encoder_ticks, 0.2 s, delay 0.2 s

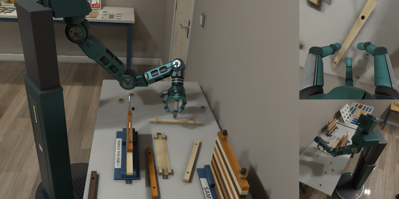R joints 38 39 79 -44 -111 -109, 423 -357 69, 0 0 -100, 61 79 0, 50, tips 0 -33 152, 29 17 153, -29 17 153. Torso joints 636. Base. Camera -486 -1252 864, 55 67 -50, 79 -61 6
2479,2492,2947,1552,786,807,50,0,-33,152,29,17,153,-29,17,153,636,0,0,2048

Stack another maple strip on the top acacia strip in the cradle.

2480,2475,2919,1563,818,839,50,0,-33,152,29,17,153,-29,17,153,636,0,0,2048
